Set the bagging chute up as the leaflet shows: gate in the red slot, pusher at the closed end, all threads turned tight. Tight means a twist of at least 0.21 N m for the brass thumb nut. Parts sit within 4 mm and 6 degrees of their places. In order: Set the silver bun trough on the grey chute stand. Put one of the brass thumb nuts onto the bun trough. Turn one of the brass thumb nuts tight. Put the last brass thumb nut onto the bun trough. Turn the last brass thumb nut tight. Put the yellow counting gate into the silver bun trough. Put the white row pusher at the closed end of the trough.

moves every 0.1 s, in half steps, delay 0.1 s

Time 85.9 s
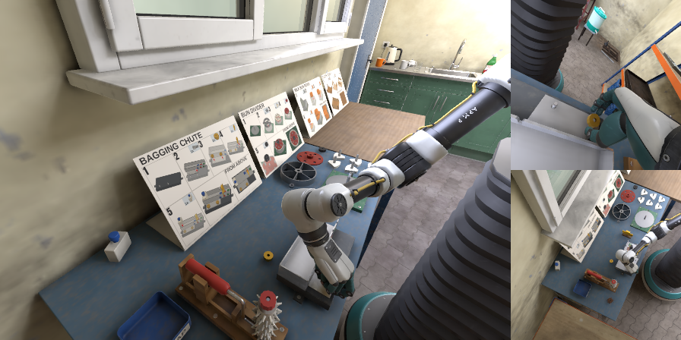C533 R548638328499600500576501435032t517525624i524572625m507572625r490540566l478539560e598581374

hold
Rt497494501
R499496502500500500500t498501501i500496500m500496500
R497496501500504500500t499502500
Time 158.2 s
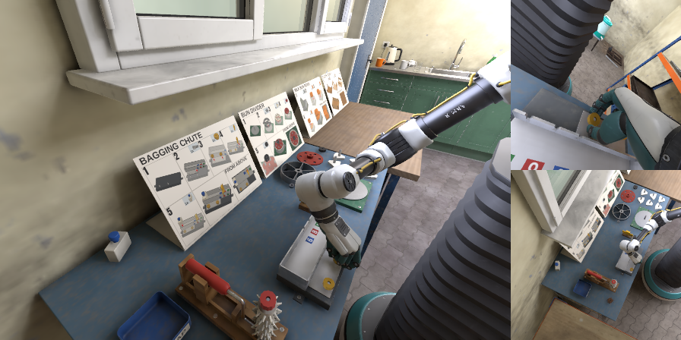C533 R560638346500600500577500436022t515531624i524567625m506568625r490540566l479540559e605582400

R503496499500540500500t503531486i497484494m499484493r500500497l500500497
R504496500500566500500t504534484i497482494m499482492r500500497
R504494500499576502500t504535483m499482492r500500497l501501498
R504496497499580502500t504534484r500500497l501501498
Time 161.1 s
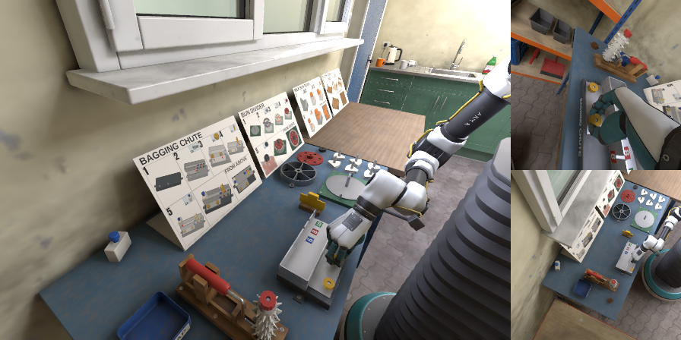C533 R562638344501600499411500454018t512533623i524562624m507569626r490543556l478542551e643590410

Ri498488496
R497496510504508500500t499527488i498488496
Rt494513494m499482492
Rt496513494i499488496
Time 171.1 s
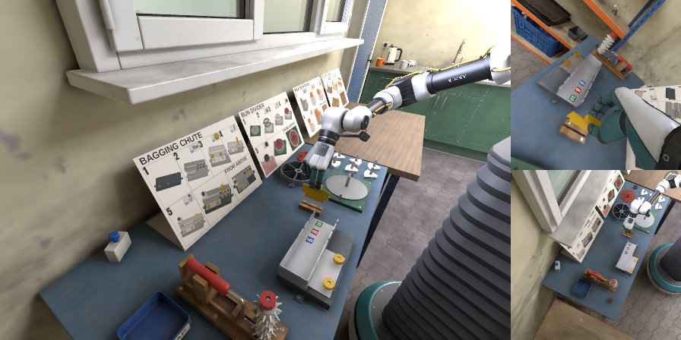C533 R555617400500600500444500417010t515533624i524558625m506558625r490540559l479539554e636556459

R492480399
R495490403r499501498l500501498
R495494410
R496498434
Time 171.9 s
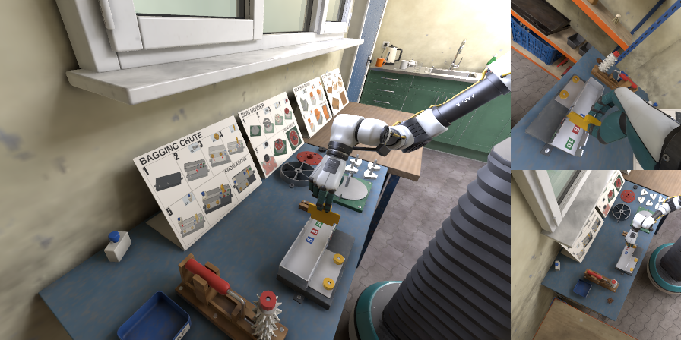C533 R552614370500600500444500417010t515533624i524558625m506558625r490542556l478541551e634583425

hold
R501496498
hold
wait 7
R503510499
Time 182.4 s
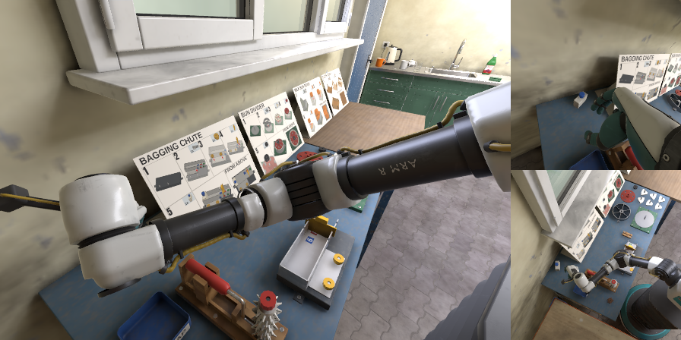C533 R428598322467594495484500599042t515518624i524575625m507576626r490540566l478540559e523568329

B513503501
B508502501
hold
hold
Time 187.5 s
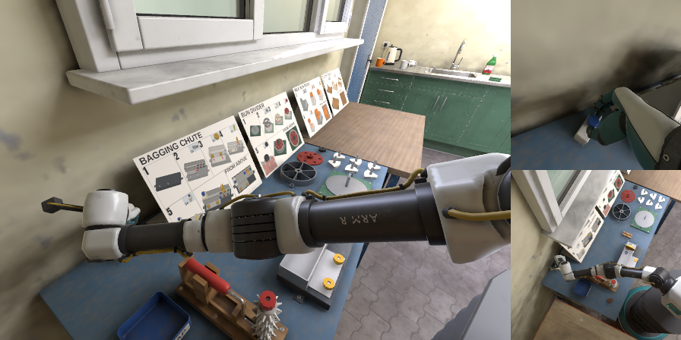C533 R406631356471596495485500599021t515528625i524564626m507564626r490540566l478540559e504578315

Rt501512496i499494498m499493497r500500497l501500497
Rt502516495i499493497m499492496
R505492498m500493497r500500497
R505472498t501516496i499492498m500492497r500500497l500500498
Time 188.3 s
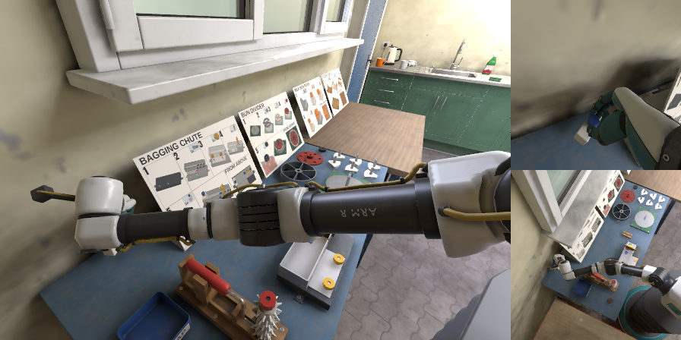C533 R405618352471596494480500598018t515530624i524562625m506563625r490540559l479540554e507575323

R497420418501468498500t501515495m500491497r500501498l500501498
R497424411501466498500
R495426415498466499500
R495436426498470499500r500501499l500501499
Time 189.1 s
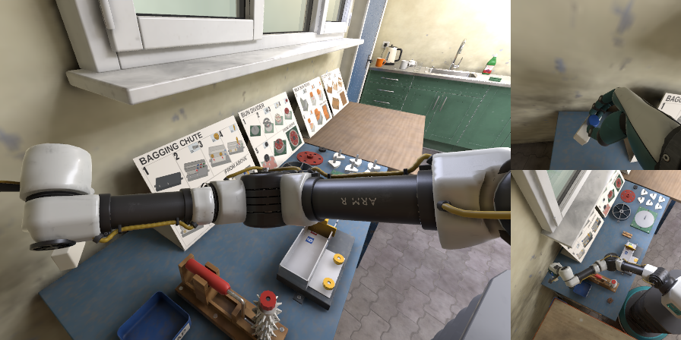C533 R404597327475596486449499586018t515530624i524562625m506563625r490541557l478542551e507572327

R503496502497500501500
hold
hold
R504496497
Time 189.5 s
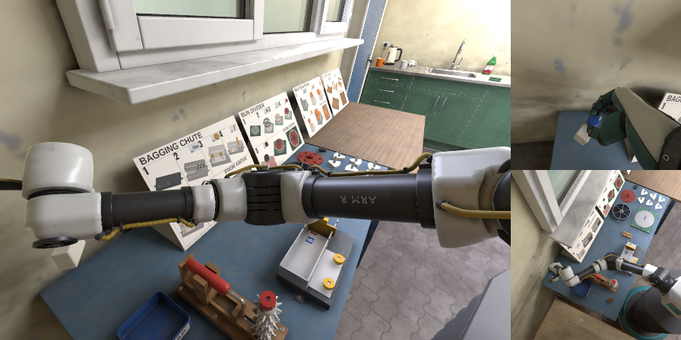C533 R404597327475596485449500586018t515530624i524562625m506563625r490542556l478542551e507571328

hold
R501496498
R501498498
hold
hold
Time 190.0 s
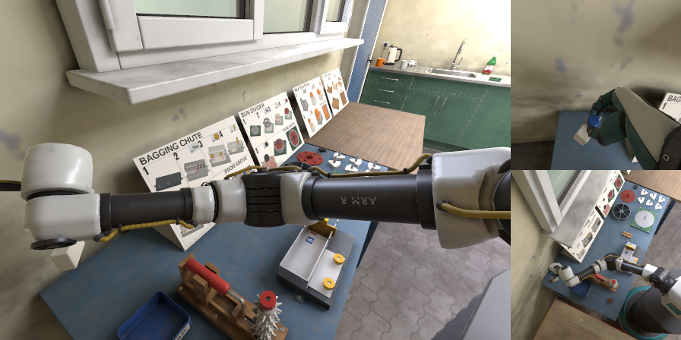C533 R404597327475596485448500586018t515530624i524562625m506563625r490542556l478542551e507571327

hold
B499502499
B495506494
B489513488
B483520481
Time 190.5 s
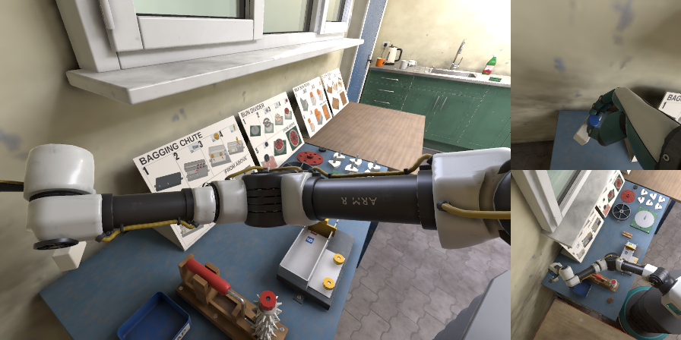C533 R405598328476596485449501586018t515530624i524562625m506563625r490542556l478542551e509571328

B478527475
B473533470
B469537466
B466541461
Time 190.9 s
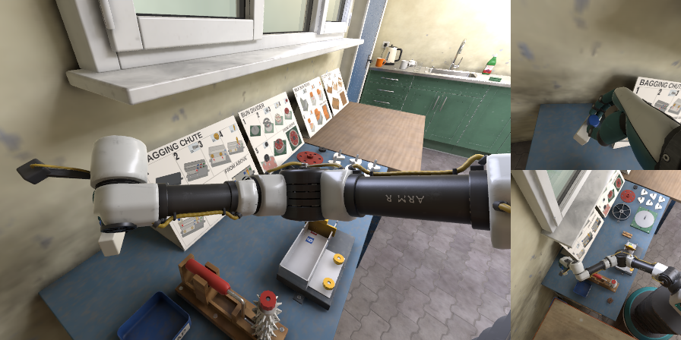C533 R426597338474596487455500589018t515530624i524562625m506563625r490542556l478542551e529571331

B464545458
B462548456
B461549455
B461549454
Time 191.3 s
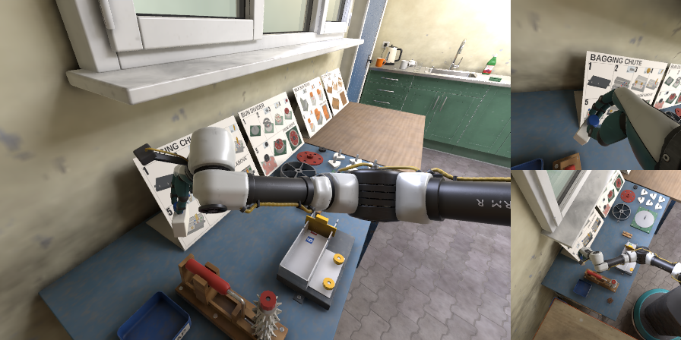C533 R462597352473596490467500594018t515530624i524562625m506563625r490542556l478542551e563571331

B461548455
B462546457
B465543461
R498498499 B469539464
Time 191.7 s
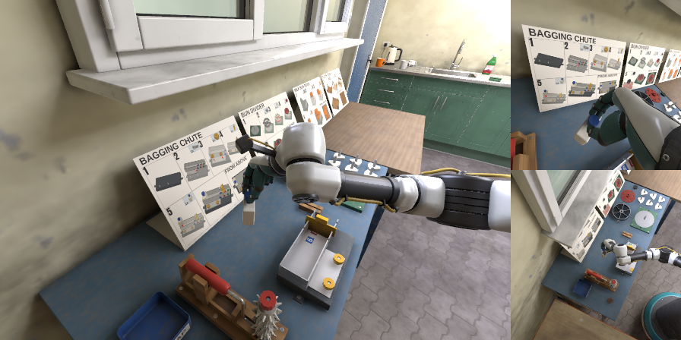C533 R503597361471596494480500598018t515530624i524562625m506563625r490542556l478542551e600571327

B472534468
B476529473
B482522479
R497500501501500498500 B487516485
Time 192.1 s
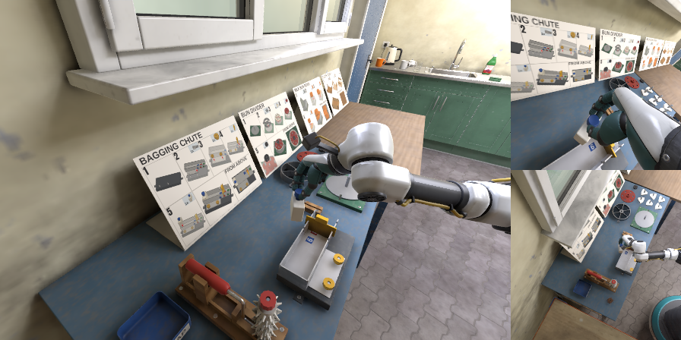C533 R534596364471596497489500599018t515530624i524562625m506563625r490542556l478542551e627571321

B493508492
hold
hold
hold
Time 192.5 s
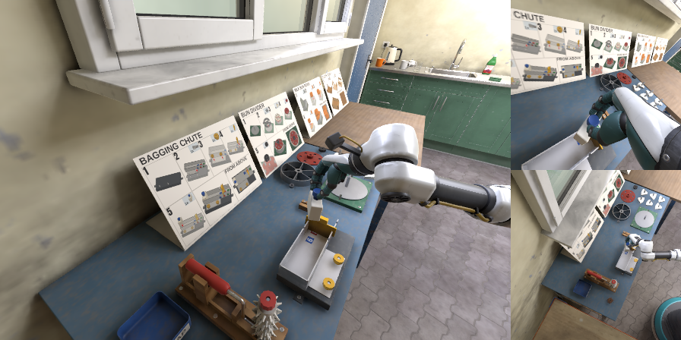C533 R543597365471596498493500600018t515530624i524562625m506563625r490542556l478542551e634572318

hold
hold
hold
hold
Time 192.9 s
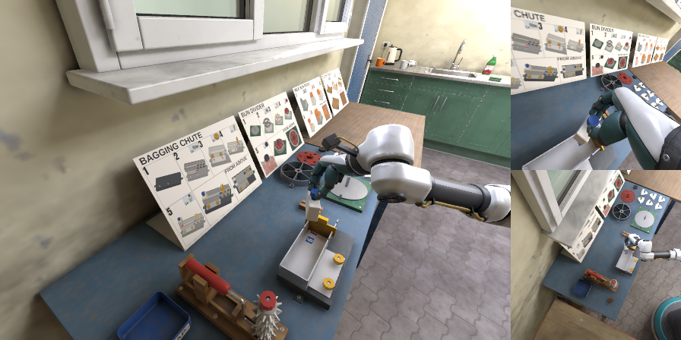C533 R542597365472596498492500600018t515530624i524562625m506563625r490542556l478542551e634572319

R501496498
hold
hold
R495502484500484500500
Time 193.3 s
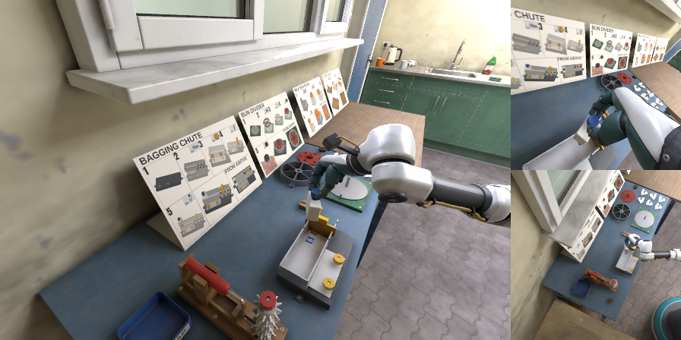C533 R542597365472596498492500600018t515530624i524562625m506563625r490542556l478542551e634572319

R488508468500468500500
R483516456500454500500
R478520449500446500500
R474520444500440500500
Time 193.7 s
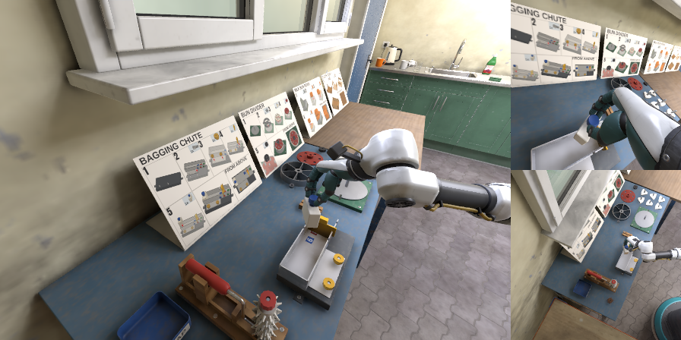C533 R539600360473596492472500596018t515530624i524562625m506563625r490542556l478542551e638571321

R472522443500438500500
R472522443502438501500
R472524443500438500500
R472524443500440500500
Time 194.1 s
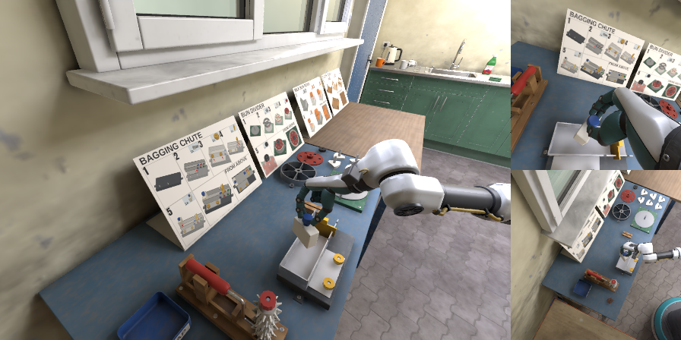C533 R533606346480596481430500571018t515530624i524562625m506563625r490542556l478542551e639572320

R475522447500444500500
R479518456502454501500
R485512469502468501500
R494504483500482500500
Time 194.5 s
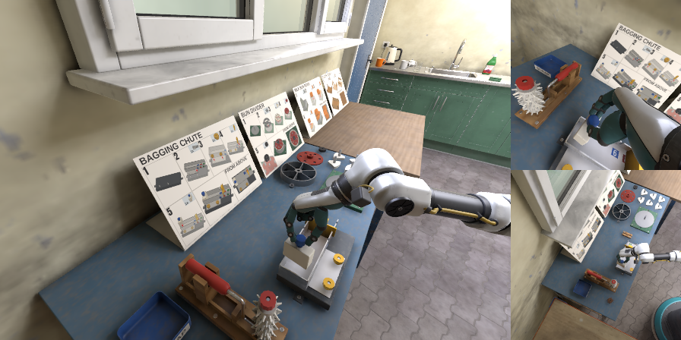C533 R528611336489596475409500541018t515530624i524562625m506563625r490542556l478542551e633575316

R500500491500492500500
hold
hold
hold
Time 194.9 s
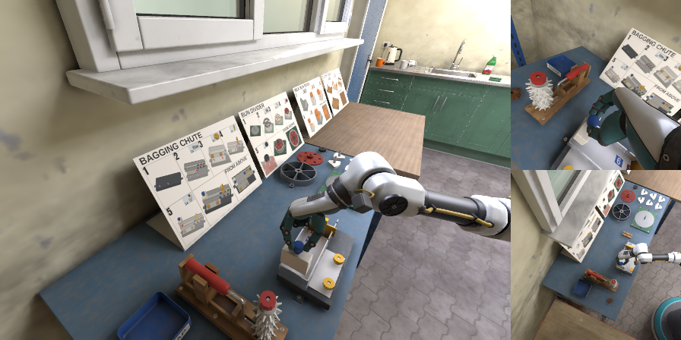C533 R527612335490596475406500535018t515530624i524562625m506563625r490542556l478542551e632576315

hold
hold
R503494499
R504494500
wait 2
Rt500515495r500501499
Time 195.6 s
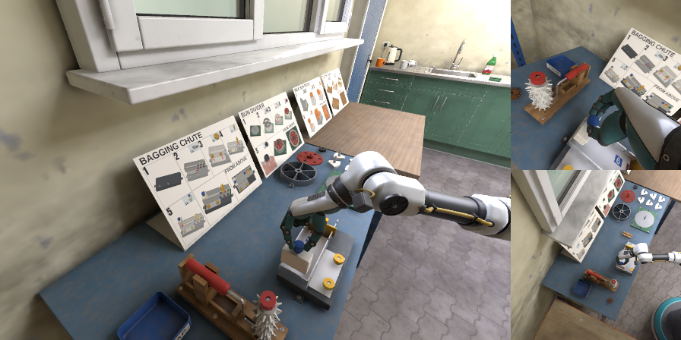C533 R528612335490596475406500535018t515530624i524562625m506563625r490542556l478542551e632575315

hold
hold
hold
hold
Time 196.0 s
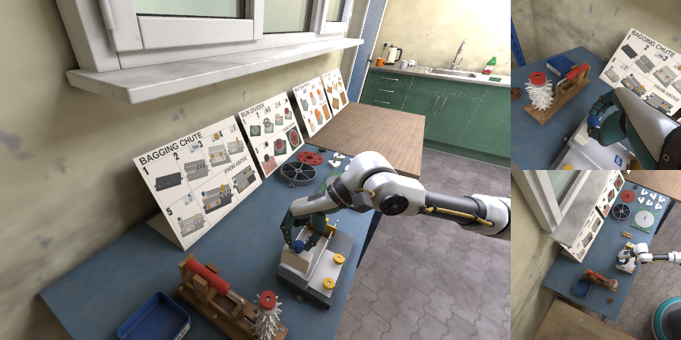C533 R528612335490596475406500535018t514530624i524562625m506563625r490543556l478542551e632575315

hold
R506506497
R512516495
R509518496
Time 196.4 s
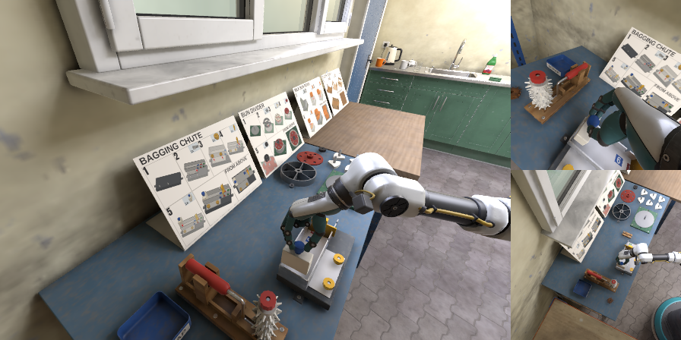C533 R528614335491596475406500535018t514530624i524562625m506563625r490543556l478542551e633576315

R505512498
R504512497
hold
R501508498
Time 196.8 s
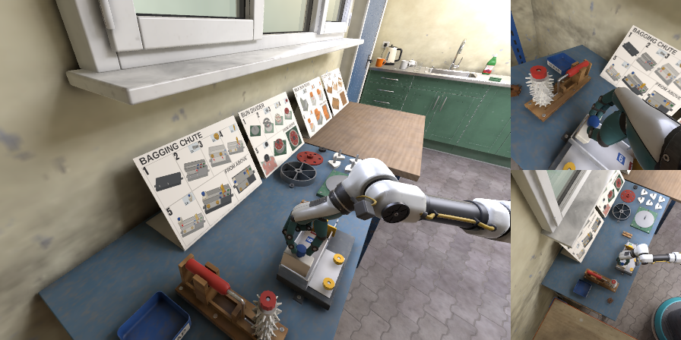C533 R529616335490596475406499535018t514528624i523560625m507562625r490543556l478542551e634577315

Rt502517496i499496499m500494498
hold
hold
R501496498t502519495
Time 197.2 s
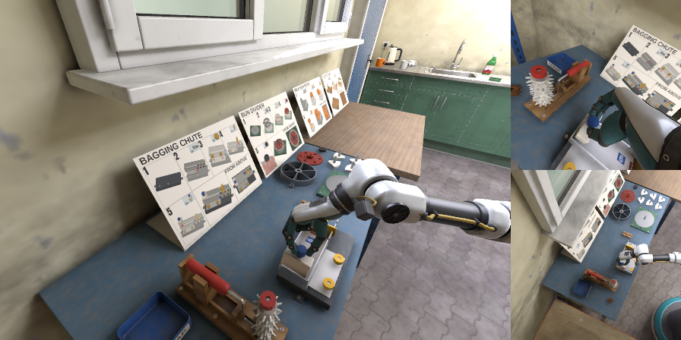C533 R529616335490596475406499535018t514527624i523560625m507561624r490543556l478542551e634577315

R501486498
R501480498
R501478498
R504480497t502516495i499493498m499492497
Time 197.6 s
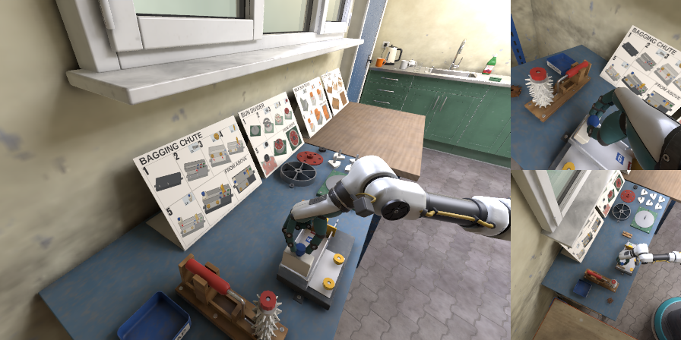C533 R529614335490596475407500535018t514529624i524562625m507563625r490543556l478542551e634576316

R505484496
hold
R501494498
hold
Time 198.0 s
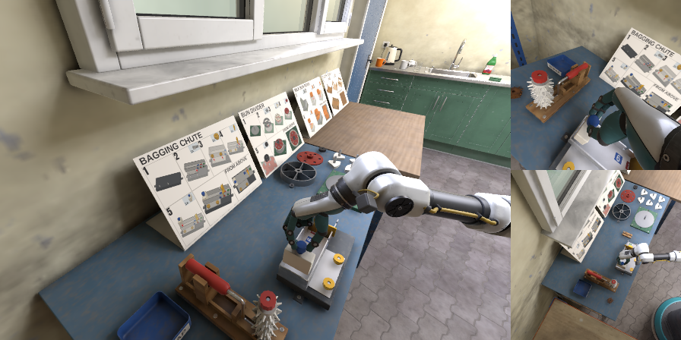C533 R529612335490596475406500535018t514530624i524562625m506563625r490543556l478542551e634575317

hold
hold
R504506497
R504518497
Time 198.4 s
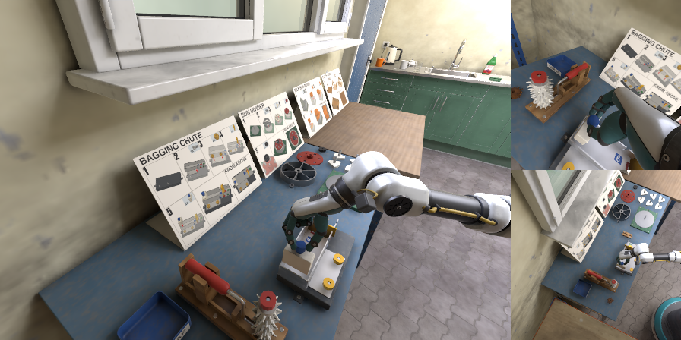C533 R529613335490596475406500535018t514530624i524562625m506563625r490543556l478542551e634575316

R504520497
R503512499
R503506499
R504504497
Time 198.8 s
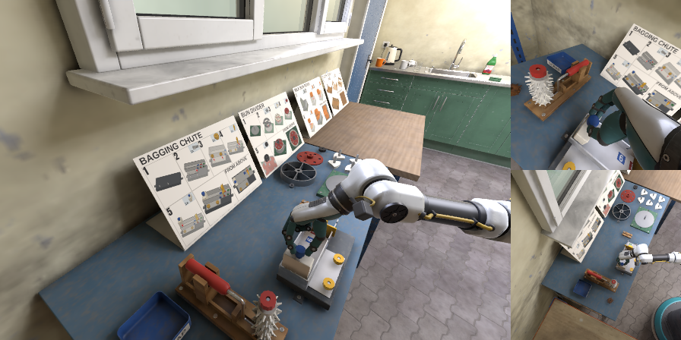C533 R529617335491596475406500535018t515530624i524562625m506563625r490543556l478542551e634577315

hold
hold
hold
R501514498
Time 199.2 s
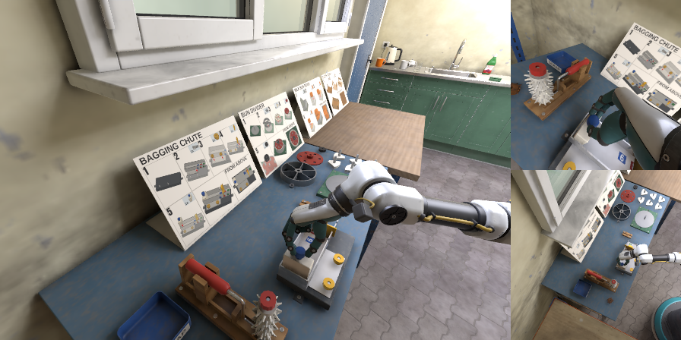C533 R529618335490596475406500535018t515530624i524562625m506563625r490543556l478542551e634577315

R502530497
R499534493
R498522495
R499510493
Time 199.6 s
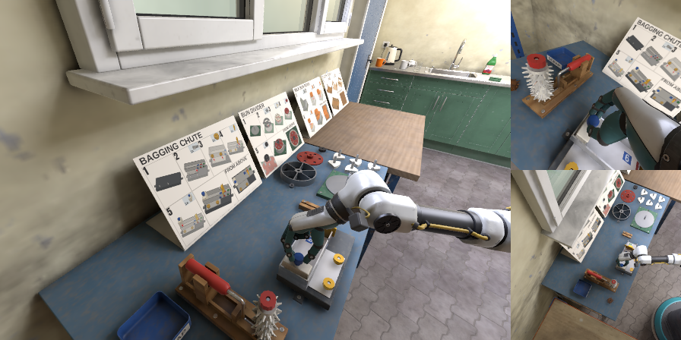C533 R529624334490596475406500535018t515530624i524562626m506563625r490543556l478542551e634580313

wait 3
Rt501508498i499496499m500496499
Rt500501500i500500501m500500501
Rt500498500i500502500m500502500
Rt500496500i500504500m500504500
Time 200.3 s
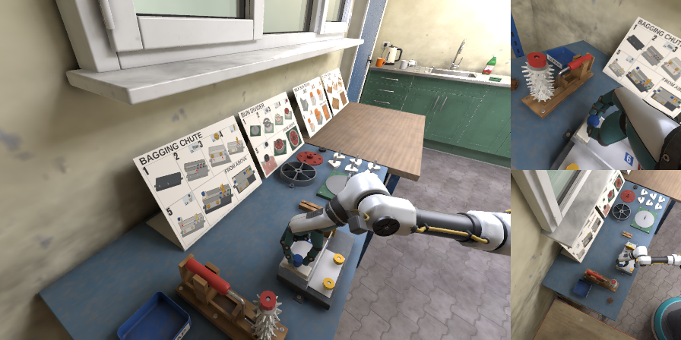C533 R528624334490596475406500535020t515529624i524563626m506564626r490543556l478542551e633580312

Rt500490500i500512499m500511499r500499502l500499501
Rt500489500i500512499m500512499r500498506l501498505
Rt500494500i500508500m500507500r500499504l500499503
Ri500502500l500498505
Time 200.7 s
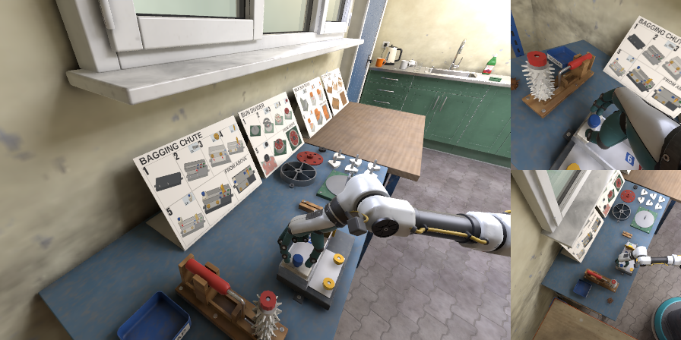C533 R528625334490596475406500535038t515520624i524573625m506574625r490541558l478541553e633581312

R503496499m500499500r500498503l500500503
Rr500498504l500500502
R501486498l501500502
R501466498r500500502
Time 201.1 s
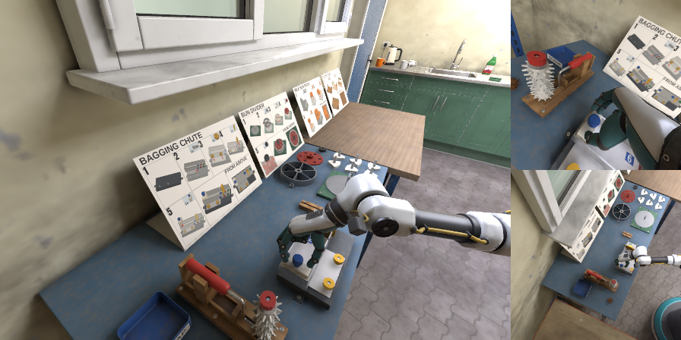C533 R529625334490596475406500535042t515518624i524575625m506576625r490539563l478540557e633581312

R504448497
R507436495r500501501l500499501
R516432488r500501501
R530430475r500501501
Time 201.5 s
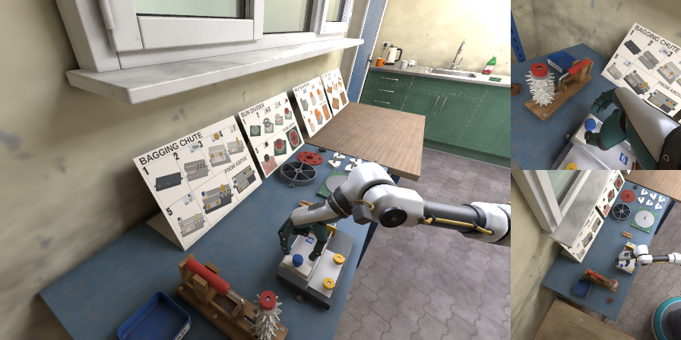C533 R529616334490596475407500535042t515518624i524575625m506575625r490539565l479539559e634577315

R537442470
R532460472
R521476479
R511486488
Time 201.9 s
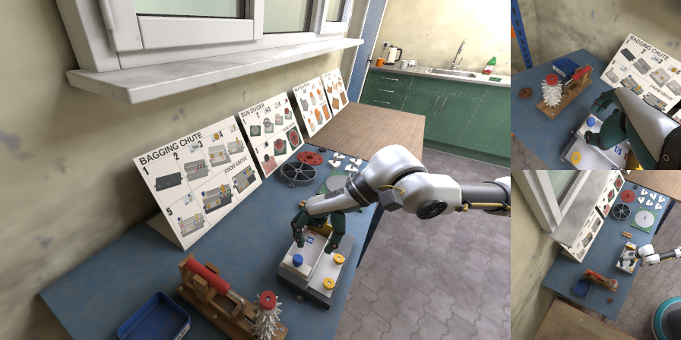C533 R535605329490596476407500536042t515518624i524575625m506575625r490540566l478539559e643566325

R507492492
hold
hold
hold
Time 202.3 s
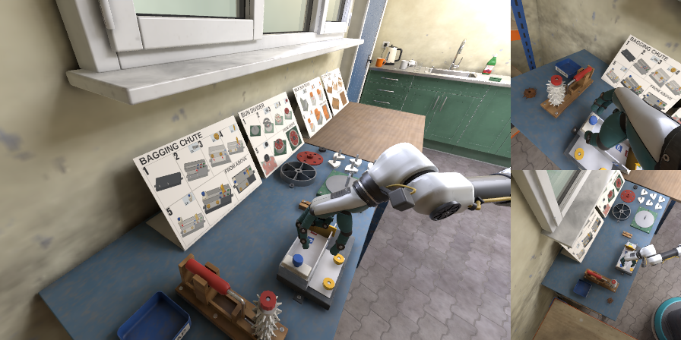C533 R536604328490596475407500535042t515518624i524575625m506575625r490540566l478539559e646562328

hold
hold
hold
hold
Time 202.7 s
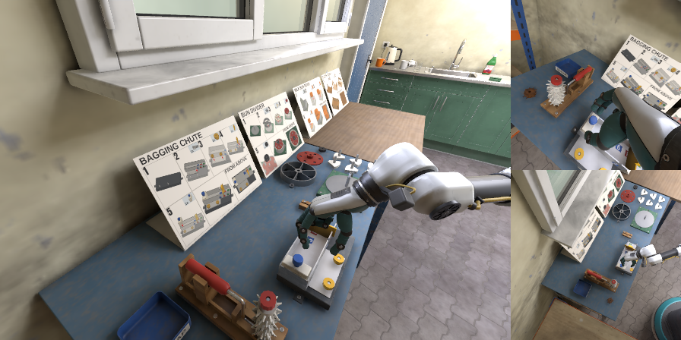C533 R536604328490596475406500535042t515518624i524575625m506575625r490540566l478539559e645562328

hold
hold
hold
hold
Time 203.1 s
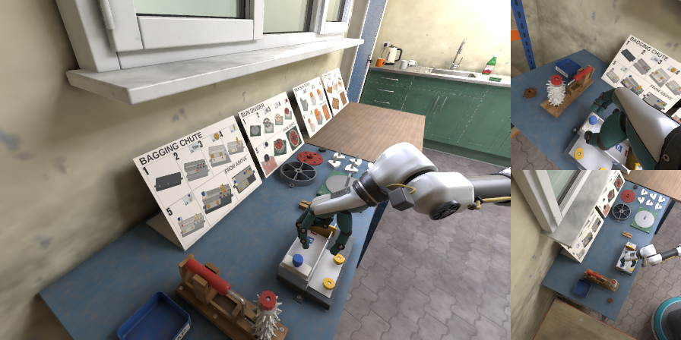C533 R536604328490596475406500535042t515518624i524575625m506575625r490540566l478539559e646562327

done
